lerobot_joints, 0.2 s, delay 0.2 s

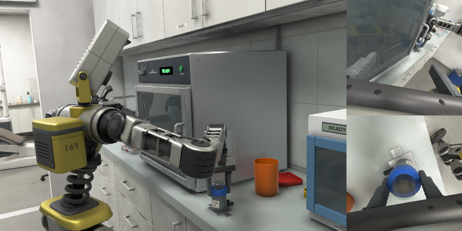R joints -23 79 19 125 -101 92 151, 305 -386 72, 0 0 -100, -86 52 0, 58. L joints 22 43 14 138 -73 81 -11, 323 140 310, 26 -91 -33, -95 -29 5, 110. Torso joints 454. Base. Camera -531 -997 499, 71 69 -15, 69 -72 -6
{"right_j1.pos": -23.5, "right_j2.pos": 79.0, "right_j3.pos": 19.4, "right_j4.pos": 124.7, "right_j5.pos": -100.5, "right_j6.pos": 92.2, "right_j7.pos": 151.5, "right_grip.pos": 53, "left_j1.pos": 22.3, "left_j2.pos": 42.7, "left_j3.pos": 13.7, "left_j4.pos": 137.8, "left_j5.pos": -72.7, "left_j6.pos": 80.6, "left_j7.pos": -10.9, "left_grip.pos": 100, "t1.pos": 453.6, "forward.pos": 0.0, "left.pos": 0.0, "turn_left.pos": 0.0}

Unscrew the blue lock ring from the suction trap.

{"right_j1.pos": -27.5, "right_j2.pos": 81.2, "right_j3.pos": 22.2, "right_j4.pos": 124.8, "right_j5.pos": -99.5, "right_j6.pos": 90.2, "right_j7.pos": 102.2, "right_grip.pos": 44, "left_j1.pos": 22.4, "left_j2.pos": 42.7, "left_j3.pos": 13.7, "left_j4.pos": 137.8, "left_j5.pos": -72.7, "left_j6.pos": 80.6, "left_j7.pos": -10.8, "left_grip.pos": 100, "t1.pos": 453.2, "forward.pos": 0.0, "left.pos": 0.0, "turn_left.pos": 0.0}
